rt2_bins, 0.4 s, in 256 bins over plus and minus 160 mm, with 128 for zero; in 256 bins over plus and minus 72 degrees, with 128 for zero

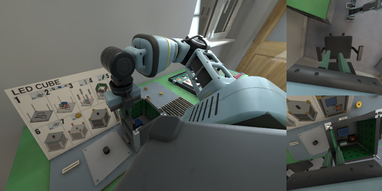R 375 -239 982, 1 -1 -100, -35 -94 0, 11. L 346 381 1083, 0 0 -100, -97 25 0, 26. Base. Head -55 38. Camera 178 -71 1276, 45 -65 -62, -82 -57 0

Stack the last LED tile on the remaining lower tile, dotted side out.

0 129 128 99 129 129 128 255 128 128 128 128 128 128 195 128 128 128 128 128
